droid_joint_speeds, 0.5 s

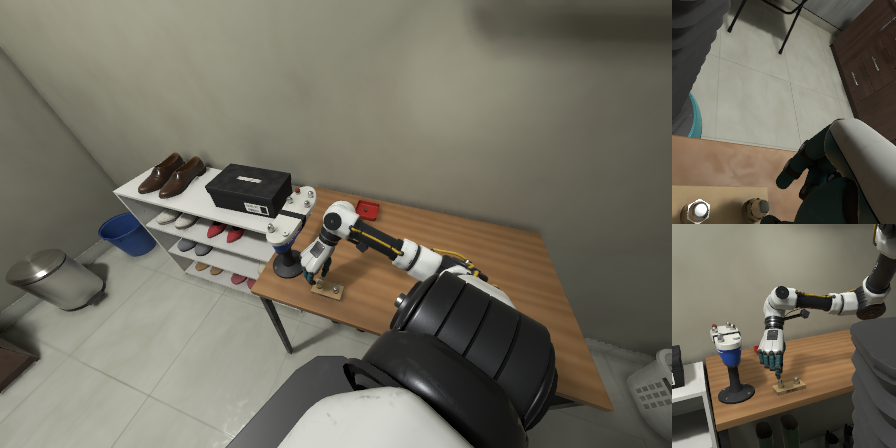R joints -3 47 114 82 -87 -65, 340 -299 67, 1 0 -100, 7 100 0, 13, tips 15 27 124, 15 67 125, 7 43 74, -10 40 66, -21 39 60. Torso joints 384. Base. Head -47 45. Camera 54 -64 687, 47 -51 -72, -73 -68 1

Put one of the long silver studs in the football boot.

[0.00, -0.06, -0.04, -0.05, -0.02, -0.04, 0.86, 0.000, 0.000, 0.000, 0.000, 0.000, 0.000, 0.000, 0.000, 0.000, 0.000, 0.000, 0.000, 0.000, 0.000, 0.000, 0.000, 0.000, 0.000, 0.000, 0.00, 0.00]
